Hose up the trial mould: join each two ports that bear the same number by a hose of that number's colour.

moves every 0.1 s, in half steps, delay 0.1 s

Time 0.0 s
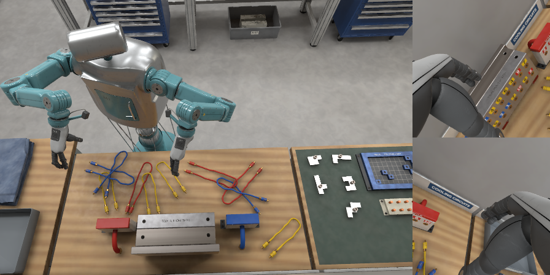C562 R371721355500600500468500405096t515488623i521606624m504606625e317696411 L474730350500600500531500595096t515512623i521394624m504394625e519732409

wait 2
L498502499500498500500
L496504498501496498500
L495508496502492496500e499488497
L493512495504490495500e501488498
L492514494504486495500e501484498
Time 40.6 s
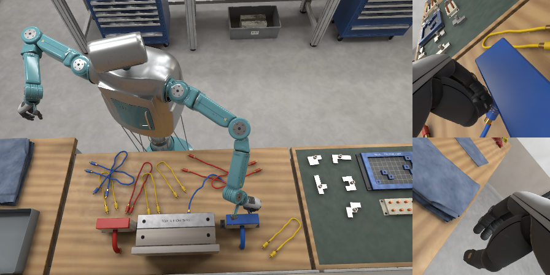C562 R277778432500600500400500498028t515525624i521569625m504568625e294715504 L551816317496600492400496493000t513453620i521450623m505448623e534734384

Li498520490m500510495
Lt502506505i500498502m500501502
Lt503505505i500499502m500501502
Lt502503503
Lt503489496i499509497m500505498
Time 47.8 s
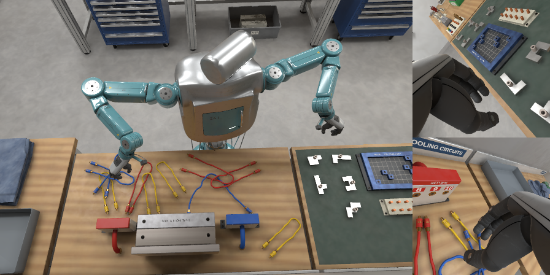C562 R416778350500600501417500444028t515525624i521569625m504568625e391715420 L661778411500600500401500511028t515475625i521431625m504432625e650718485

B499571556
B499570555
B499568553
B499566551
B499562549
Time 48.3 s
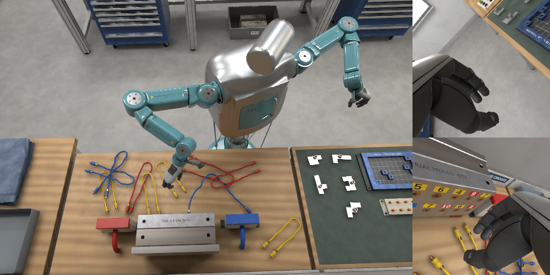C562 R474778342500600500430500428028t515525624i521569625m504568625e435715405 L702778452500600500401500490028t515475625i521431625m504432625e676718522

B499559547
B500555543
B500550540
B500545536
B500541532
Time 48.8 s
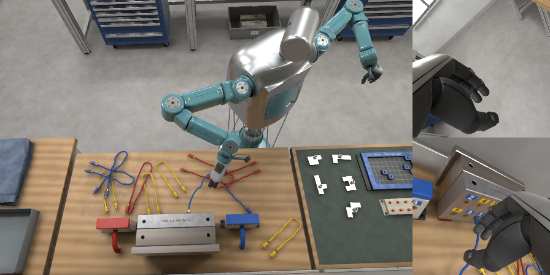C562 R520778344500600500443500418028t515525624i521569625m504568625e471715400 L726778489500600500403500474028t515475625i521431625m504432625e690718554

B501536528
B501530524
B501524519
B500518514
L496498498 B500512509
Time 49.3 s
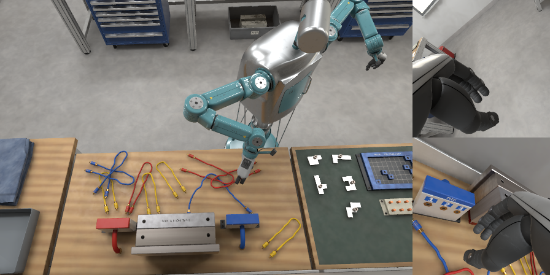C562 R544778348500600500450500414028t515525624i521569625m504568625e490715400 L737778510500600500406500466028t515475625i521431625m504432625e695718572

B500506505
hold
hold
hold
hold
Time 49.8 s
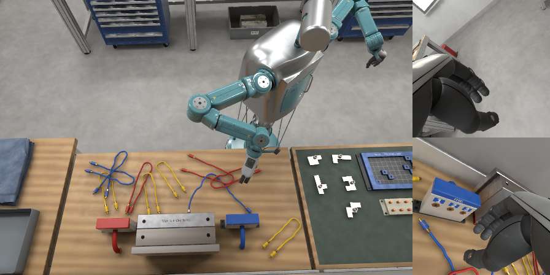C562 R545778348500600500450500413028t515525624i521569625m504568625e492715400 L738778512500600501406500465028t515475625i521431625m504432625e696718573

hold
hold
hold
R501524483498506499500
R504548465497514497500
R506574446496520494500
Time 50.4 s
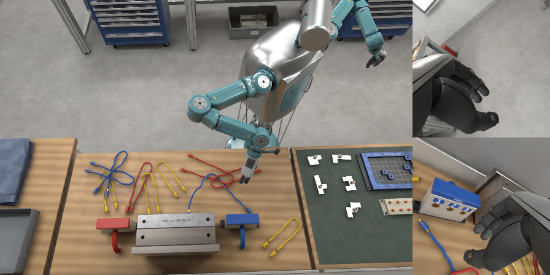C562 R546781346500600500448500415028t515525624i521569625m504568625e494717396 L738778512500600500406500465028t515475625i521431625m504432625e696718573

R505588437494524493500
R506592435492524494500
R505586437492524494500
R504570450493520497500
R502550464494514498500
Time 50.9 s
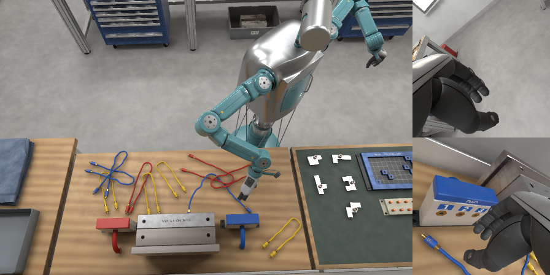C562 R547803330505600494431499427028t515525624i521569625m504568625e504727383 L738778512500600501406500465028t515475625i521431625m504432625e696718573

R502526481
R501508494
hold
hold
R505528498497498497500
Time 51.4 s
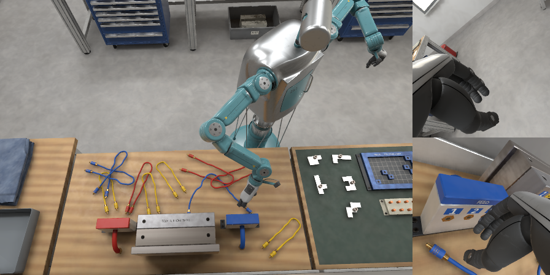C562 R548808326505600492428498430028t515525624i521569625m504568625e506729381 L738778512500600500406500465028t515475625i521431625m504432625e696718573

R509558493495498496500
R510570491495498496500
R508564492497498497500
R505560493
R505560493
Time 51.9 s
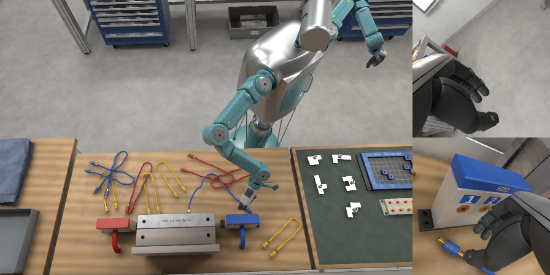C562 R550822325509599489429499429028t515525624i521569625m504568625e511736377 L738778512500600501406500465028t515475625i521431625m504432625e696718573

R507556494
R506548496
R502528496
hold
R500502500
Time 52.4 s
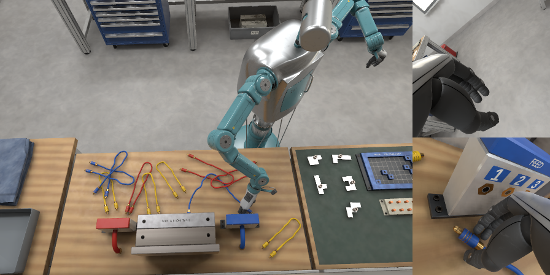C562 R551834323509599489430499429028t515525624i521569625m504568625e515741375 L738778512500600501406500465028t515475625i521431625m504432625e696718573

Rt500503500i500497500m500498500
Rt500506500i500495500m500496500
Ri500495500
R500502500t500505500i500495500m500496500
Rt500504500i500495500m500496500
Rt500504500i500495500m500496500
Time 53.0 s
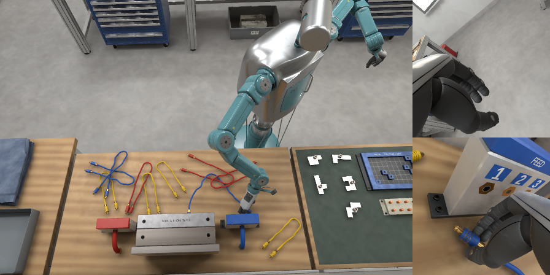C562 R551834323509599489429498429017t515531624i521563626m504564625e515741375 L738778512500600500406500465028t515475625i521431625m504432625e696718573

Rt500499500i500499500m500496501
Rm500496500
Rm500496500
Rm500495500
Rm500498500
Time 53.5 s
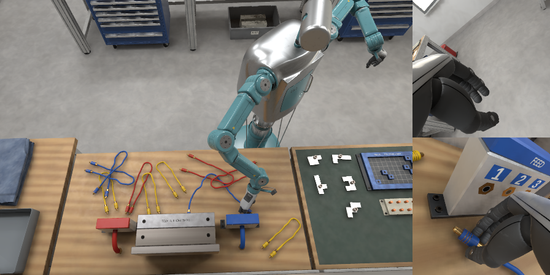C562 R551834323509599489430498429015t515530625i521562626m504559625e515741375 L738778512500600500406500465028t515475625i521431625m504432625e696718573

Rt501516495i500489496m500497498
Rt503531488i499480492m500492496
Rt505540480i499474488m500488494
hold
Ri499474488
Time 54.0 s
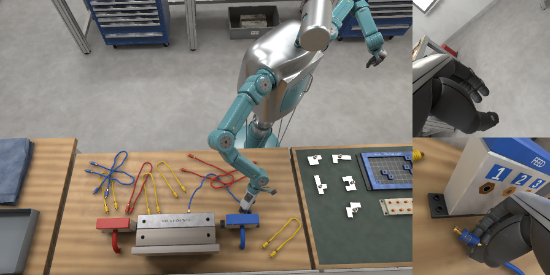C562 R551834323509599489430498429010t515534624i520560625m504558625e515742375 L738778512500600501406500465028t515475625i521431625m504432625e696718573

R500504500t505538480m501488494
Ri500473487m502487494
R500506500
hold
R500506500
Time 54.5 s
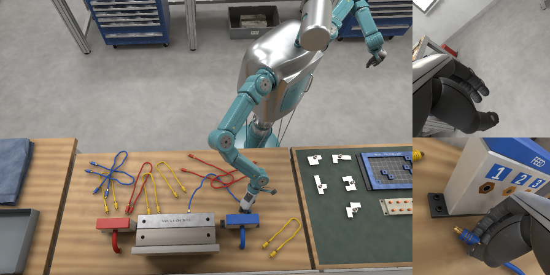C562 R551834323509599489429498429009t515534624i521560625m506558624e515742375 L738778512500600500406500465028t515475625i521431625m504432625e696718573

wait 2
R500486504
R501464509
R500446511
R499440517
R499430528502500501500
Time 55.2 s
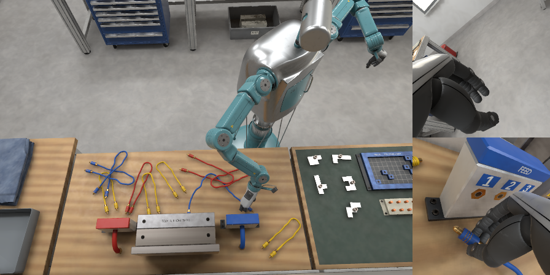C562 R551826325509599489430498429010t515534624i521560625m506558625e511736377 L738778512500600501406500465028t515475625i521431625m504432625e696718573

R500424535502504501500
R500430535504518500500
R500444530504534500500
R500468520503544499500
R502490510503550499500
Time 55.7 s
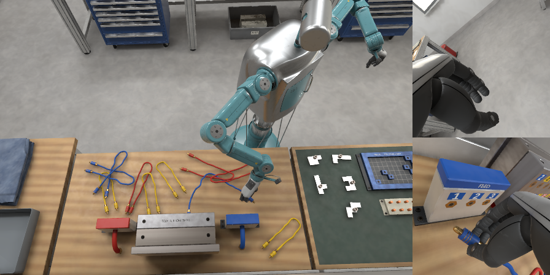C562 R551809334507599490419500442010t515534624i521560625m506559625e508731379 L738778512500600500406500465028t515475625i521431625m504432625e696718573

R502508501503552497500
R503518499503550497500e534520476
R502524496501548498500e534518477
R501526494501544498500
R500530496503536499500
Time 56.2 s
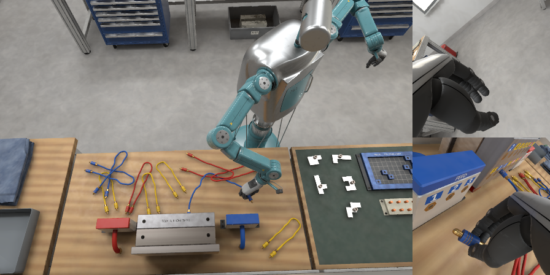C562 R551813334505599488402503483010t512534624i521559625m506560626e516736374 L738778512500600501406500465028t515475625i521431625m504432625e696718573

R501528498500526500500
R500518500500514500500
R500508500
hold
hold
